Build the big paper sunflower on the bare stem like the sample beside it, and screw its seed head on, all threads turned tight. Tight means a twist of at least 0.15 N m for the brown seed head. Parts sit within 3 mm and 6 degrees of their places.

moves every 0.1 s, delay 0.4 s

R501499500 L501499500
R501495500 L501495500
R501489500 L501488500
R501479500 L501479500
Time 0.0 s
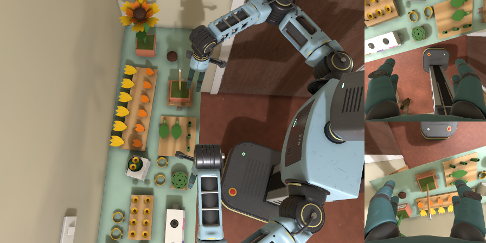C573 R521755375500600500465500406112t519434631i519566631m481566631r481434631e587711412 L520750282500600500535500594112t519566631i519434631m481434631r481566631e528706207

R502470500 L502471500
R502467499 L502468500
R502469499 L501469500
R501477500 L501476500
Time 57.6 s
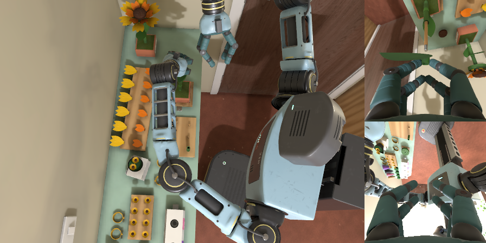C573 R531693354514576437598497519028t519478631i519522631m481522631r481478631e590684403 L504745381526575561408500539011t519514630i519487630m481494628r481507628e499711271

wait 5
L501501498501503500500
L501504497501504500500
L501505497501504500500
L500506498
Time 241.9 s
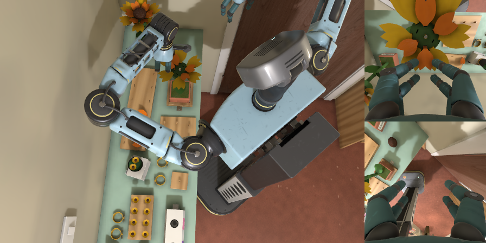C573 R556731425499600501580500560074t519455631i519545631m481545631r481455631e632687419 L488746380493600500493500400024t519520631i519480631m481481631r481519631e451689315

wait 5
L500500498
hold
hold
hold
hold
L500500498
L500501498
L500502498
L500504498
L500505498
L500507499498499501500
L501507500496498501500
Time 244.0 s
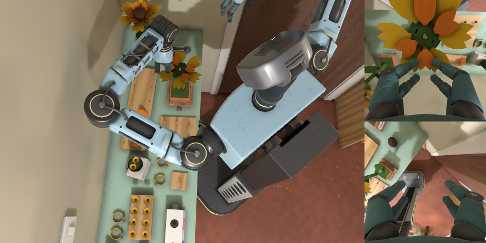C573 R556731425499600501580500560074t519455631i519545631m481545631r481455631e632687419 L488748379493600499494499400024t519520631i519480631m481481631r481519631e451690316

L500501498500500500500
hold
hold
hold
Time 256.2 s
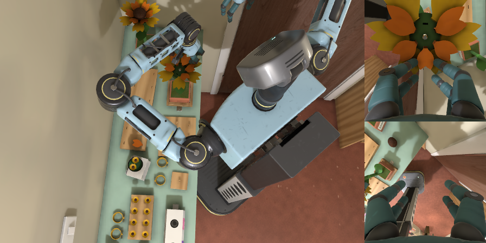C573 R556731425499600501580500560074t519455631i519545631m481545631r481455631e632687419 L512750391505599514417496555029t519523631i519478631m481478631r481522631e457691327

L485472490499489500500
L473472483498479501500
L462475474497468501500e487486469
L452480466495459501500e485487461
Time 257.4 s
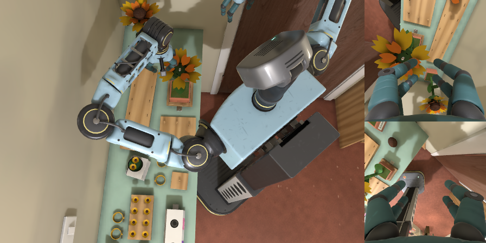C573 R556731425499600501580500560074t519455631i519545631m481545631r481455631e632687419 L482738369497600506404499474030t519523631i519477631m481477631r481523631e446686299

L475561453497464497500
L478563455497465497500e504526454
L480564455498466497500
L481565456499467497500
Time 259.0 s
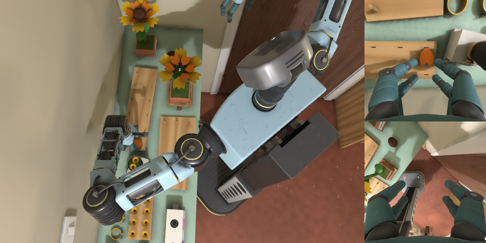C573 R556730425499600501580500560074t519455631i519545631m481545631r481455631e632686419 L451801320506600499486500401030t519523631i519477631m481477631r481523631e451710254

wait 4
L501499500
hold
hold
L501506500t500503500i500497500m500497500r500503500
L501512500500500501500
L501516500t500502500i500497500
L501515500
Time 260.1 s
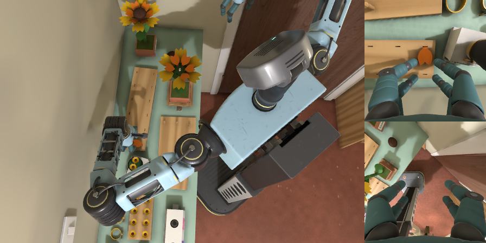C573 R556730425499600501580500560074t519455631i519545631m481545631r481455631e632686419 L451801320506600499486500401030t519523631i519477631m481477631r481523631e451710253

L501510500
L501506499
hold
hold
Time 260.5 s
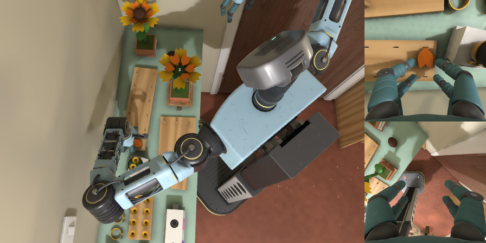C573 R556730425499600501580500560074t519455631i519545631m481545631r481455631e632686419 L451806321506600499486500401036t519526631i519474631m481475631r481525631e450711256

hold
hold
hold
Lt500495500i500505500m500504500r500496500
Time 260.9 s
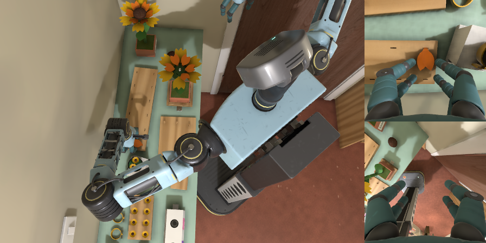C573 R556730425499600501580500560074t519455631i519545631m481545631r481455631e632686419 L451808320505600499486500401036t519526631i519474631m481474631r481526631e449711256

hold
Lt500495500i500505500m500504500r500496500
Lt500499500i500501500m500502500r500499500
Lt500498500i500503500m500502500r500498500
Lm500502500r500498500
L501496500
L500490500t500497499i500503499m500502500r500498500
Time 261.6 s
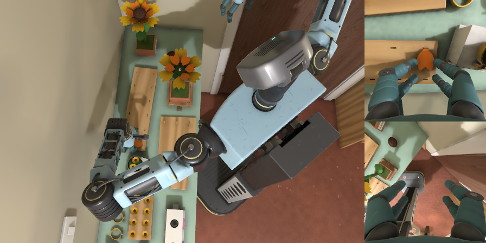C573 R556730425499600501580500560074t519455631i519545631m481545631r481455631e632686419 L451808320505600499486500401026t519521631i519479631m481478631r481522631e449711256

L500482501
L500475503500499500500
L500465510500496500500r500499500
L501454519500492500500
L503444529500488501500
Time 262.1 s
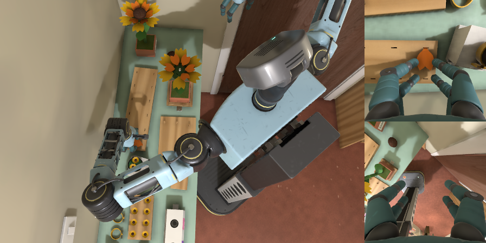C573 R556730425499600501580500560074t519455631i519545631m481545631r481455631e632686419 L451806321505600499486500401024t519520631i519480631m481481631r481520631e450711255

L506437536500484501500
L509434541500481501500
L512433544500479501500
Re500500499 L517434545500479501500e485481540
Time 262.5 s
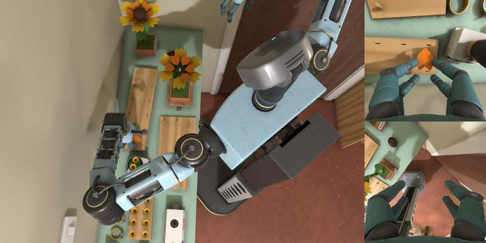C573 R556730425499600501580500560074t519455631i519545631m481545631r481455631e632686419 L451794324505600500491500400024t519519631i519480631m481481631r481519631e450709254

Re499504501 L521435546500479501500
L526437545499478501500
L531438545499477500500
L539443543500475500500
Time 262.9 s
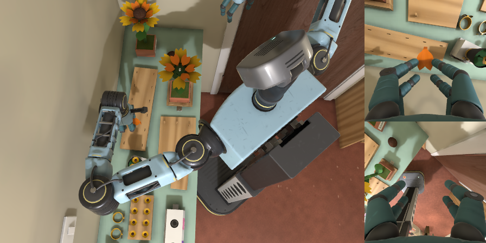C573 R556730425499600501580500560074t519455631i519545631m481545631r481455631e632686419 L453773338504600501513500401024t519519631i519480631m481481631r481518631e446705264

L546449541500474501500
L553458536500472501500e506470554
L557469529499470501500e510471552
L558484520500470501500e511476543
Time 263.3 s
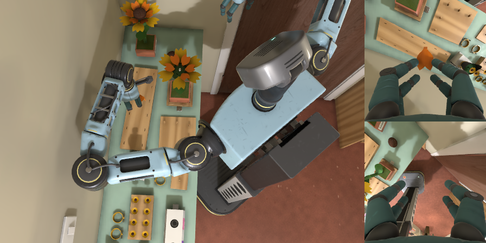C573 R556730425499600501580500560074t519455631i519545631m481545631r481455631e632687419 L462752353503600500537499407024t519519631i519480631m481481631r481518631e443696280

L555498512500471501500
L546510505500477500500
L533518500500484499500
L520520498500490499500
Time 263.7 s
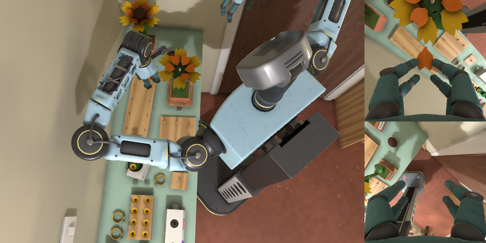C573 R556731425499600501580500560074t519455631i519545631m481545631r481455631e632687419 L479739364501600500564500423024t519519631i519480631m481481631r481518631e446687297

L510518498
L504512498
L501507499
hold
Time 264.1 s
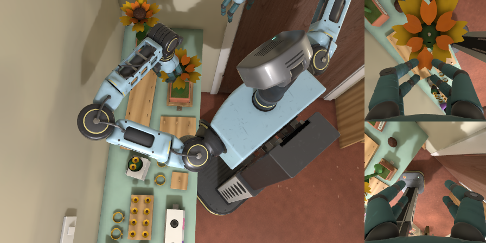C573 R556731425499600501580500560074t519455631i519545631m481545631r481455631e632687419 L493742366500600500581500442024t519519631i519480631m481481631r481518631e448685305

L500501499
hold
hold
hold
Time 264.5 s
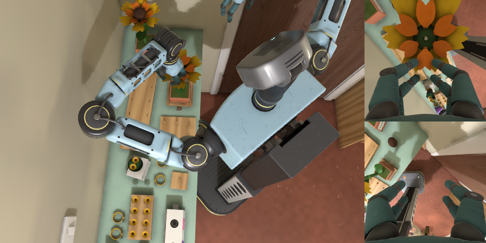C573 R556731425499600501580500560074t519455631i519545631m481545631r481455631e632687419 L495746366500600500583500444024t519519631i519480631m481481631r481518631e448686306

hold
hold
hold
L500500498
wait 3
L500500498
L500501498
L499502498
L500503498
L500504498
L501505498
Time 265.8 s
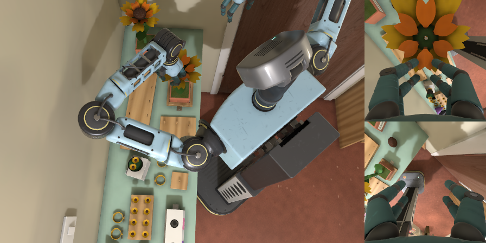C573 R556731425499600501580500560074t519455631i519545631m481545631r481455631e632687419 L495746366500600500583500444024t519519631i519480631m481481631r481518631e448686305

L501505499501501502500
L502505499501501504500
L502505499501501505500
L501505499
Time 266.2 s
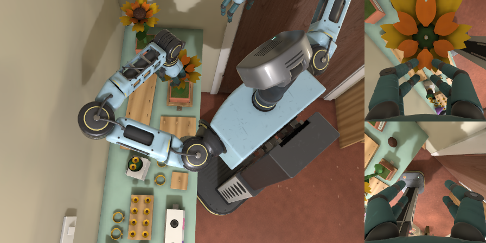C573 R556731425499600501580500560074t519455631i519545631m481545631r481455631e632687419 L494747366500600500583500444024t519519631i519480631m481481631r481518631e448687305

hold
L500502498
L500501498
hold
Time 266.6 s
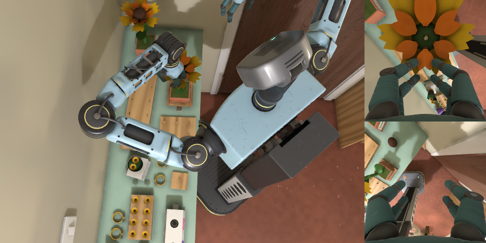C573 R556731425499600501580500560074t519455631i519545631m481545631r481455631e632687419 L495749366496600501582504443024t519519631i519480631m481481631r481518631e448687307

hold
hold
hold
Rt500506500i500495500m500495500r500506500 Lt500499500i500502500
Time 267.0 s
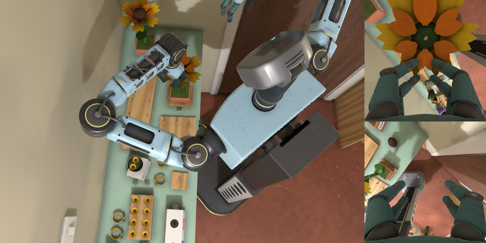C573 R556731425499600501580500560074t519455631i519545631m481545631r481455631e632687419 L495750366495600501582504443024t519519631i519480631m481481631r481518631e448687307

Lt500499500i500499500
Rt500506500i500495500m500495500 Lt500502500i500498500m500498500r500502500
Rt500506500i500495500m500495500r500506500 Lt500503500i500497500m500497500r500503500
Ri500495500m500495500r500505500
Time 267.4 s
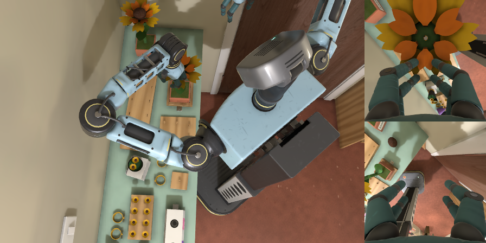C573 R556731425499600501580500560074t519455631i519545631m481545631r481455631e632687419 L495750366496600501582504443024t519519631i519480631m481481631r481518631e448687307

Rt500501500i500499500m500499500r500501500 Li500499500m500498500r500503500
Rt500504500i500494500m500494500r500506500 Lt500501500m500498500
Rt500501500i500497500m500498500r500502500
R497503498500501500500t500504500i500495500m500495500r500506500 L500495499
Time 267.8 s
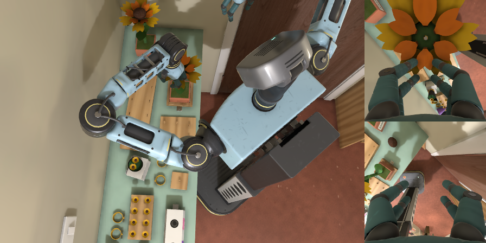C573 R556731425499600501580500560060t519463631i519539631m481539631r481462631e632687419 L495750366496600501582504443028t519522631i519477631m481479631r481520631e448687307

R492509498500503500500t500499500i500499500m500499500r500499500 L500487499
R485517498500509500500i500501500m500501500 L499476498e502489495
R477525498500518500500i500501500m500501500 L495467495e502487490
R470532498499529500500 L487459489500500499500e500487480
R465538497499538500500 L477453481
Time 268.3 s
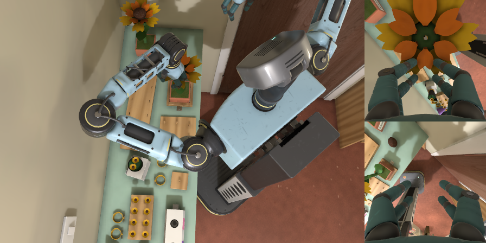C573 R556731425499600501580500560051t519466631i519534631m481534631r481467631e631687419 L495749366496600501582504443030t519523631i519477631m481477631r481523631e448686307

R461542497499544500500 L467451471
R459545496499547500500e456502509 L459451463499500499500
R458547496499548501500e454504507 L456456457499500498500
R457548497499548501500 L457463453
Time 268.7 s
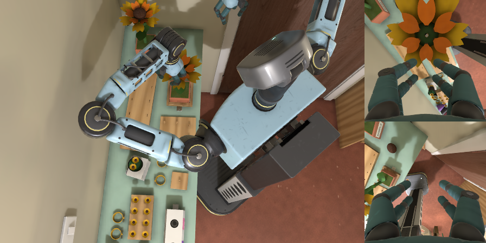C573 R548740425500600500591500541053t519465631i519535631m481535631r481465631e623687422 L492738364496600501582504443030t519523631i519477631m481477631r481523631e448682301

R457549497499548501500 L463472454499500498500
R457550498499547502500 L471479458
R457551498499547502500 L479485467498500499500
R458552499499547502500 L486489476
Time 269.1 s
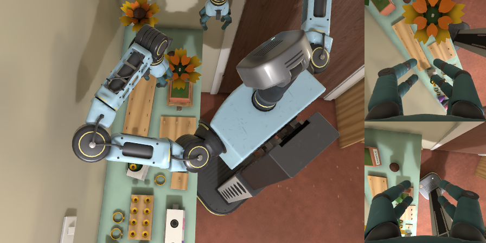C573 R534755425501600498599499489053t519465631i519535631m481535631r481465631e608688425 L479723353498600501582502443030t519523631i519477631m481477631r481523631e446684283

R459551499499548502500 L492492485
R460550499500549503500 L496495492
R462548499500549503500
R464545499500548503500e459524485
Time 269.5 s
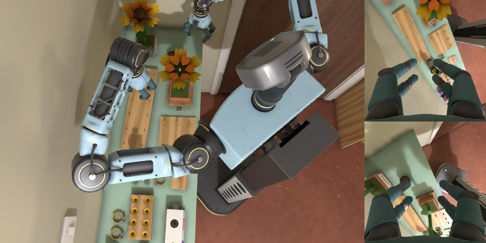C573 R520771425499600497580499440053t519465631i519535631m481535631r481465631e592694426 L469716340500600501582501443030t519523631i519477631m481477631r481523631e447688271

R468540499500543503500e463524484 Le500499502
R472535499501536502500
R478529499501526502500
R484522500501516501500
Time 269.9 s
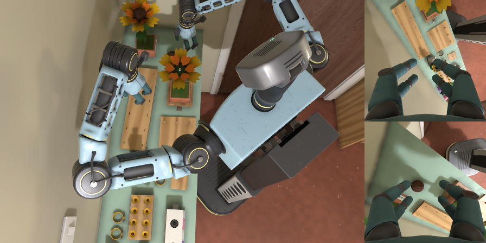C573 R506788425496600497536499407053t519465631i519535631m481535631r481465631e577703422 L467714337500600500582500443030t519523631i519477631m481477631r481523631e447689270

R489514500501509501500
R494507500
hold
hold
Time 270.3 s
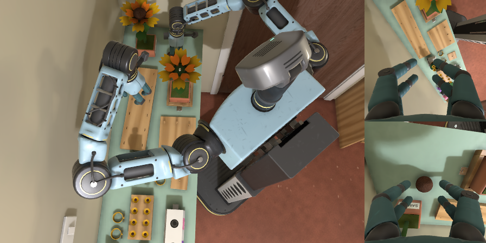C573 R497800425494600500498499400053t519465631i519535631m481535631r481465631e568710417 L467714337500600500582500443030t519523631i519477631m481477631r481523631e447689270

R501500500500500501500
hold
hold
hold
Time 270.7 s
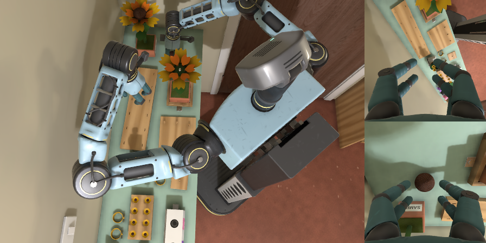C573 R495802425494600501492500400053t519465631i519535631m481535631r481465631e566712416 L467714337500600500582500443030t519523631i519477631m481477631r481523631e447689270

hold
R502499500
L503499501
R503499500
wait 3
R501499500
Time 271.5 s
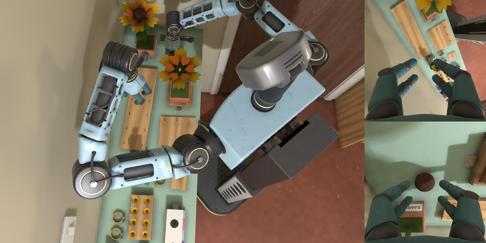C573 R495803425493600501493500400053t519465631i519535631m481535631r481465631e566712416 L467714337500600500582500443030t519523631i519477631m481477631r481523631e447688270

hold
R502504500
R503512500
R503520500
R503524500
R502520500
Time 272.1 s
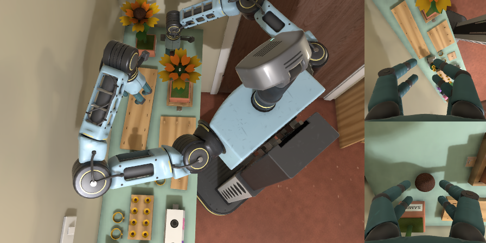C573 R495803425493600500493500400053t519465631i519535631m481535631r481465631e566712416 L467714337500600500582500443030t519523631i519477631m481477631r481523631e447688270

R502513500
R501506500
hold
hold
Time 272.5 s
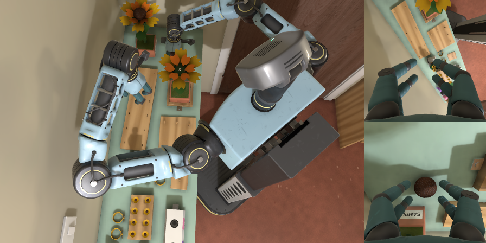C573 R495810425493600500493500400053t519465631i519535631m481535631r481465631e565717415 L467714337500600500582500443030t519523631i519477631m481477631r481523631e447688270

hold
hold
hold
hold
